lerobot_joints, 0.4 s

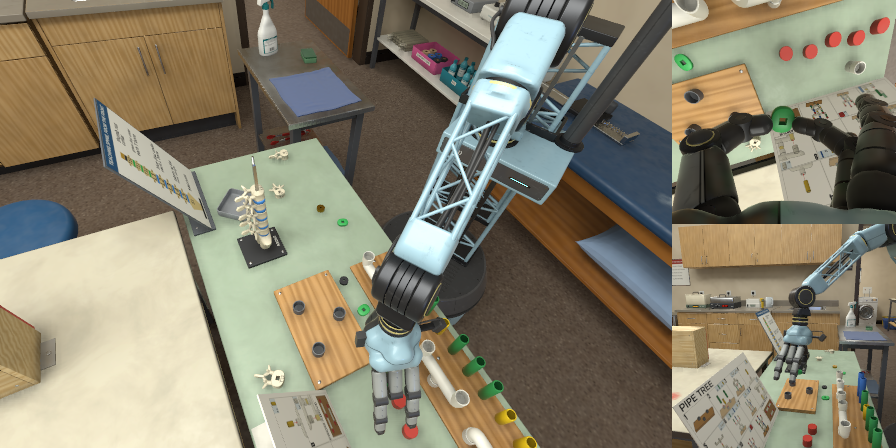R joints -4 45 3 84 5 45 -45, 853 121 217, 10 12 -99, 66 74 15, 23, tips 0 -26 158, 30 101 174, 0 20 161, -30 101 174. Torso joints 502. Base. Camera 1106 129 934, -53 -34 -78, -62 78 8
{"j1.pos": -4.4, "j2.pos": 45.0, "j3.pos": 3.4, "j4.pos": 83.5, "j5.pos": 5.0, "j6.pos": 45.2, "j7.pos": -45.1, "grip.pos": 15, "thumb_x.pos": 0.0, "thumb_y.pos": -26.2, "thumb_z.pos": 157.8, "index_x.pos": 30.3, "index_y.pos": 100.6, "index_z.pos": 173.9, "middle_x.pos": 0.0, "middle_y.pos": 20.2, "middle_z.pos": 160.5, "ring_x.pos": -30.3, "ring_y.pos": 100.6, "ring_z.pos": 173.6, "t1.pos": 502.1, "forward.pos": 0.0, "left.pos": 0.0, "turn_left.pos": 0.0}

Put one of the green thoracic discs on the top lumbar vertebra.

{"j1.pos": -0.8, "j2.pos": 37.3, "j3.pos": -1.4, "j4.pos": 89.3, "j5.pos": 6.8, "j6.pos": 47.3, "j7.pos": -36.8, "grip.pos": 6, "thumb_x.pos": 0.0, "thumb_y.pos": -23.4, "thumb_z.pos": 157.1, "index_x.pos": 30.3, "index_y.pos": 100.2, "index_z.pos": 174.1, "middle_x.pos": 0.0, "middle_y.pos": 14.4, "middle_z.pos": 158.2, "ring_x.pos": -30.3, "ring_y.pos": 100.3, "ring_z.pos": 173.8, "t1.pos": 502.1, "forward.pos": 0.0, "left.pos": 0.0, "turn_left.pos": 0.0}
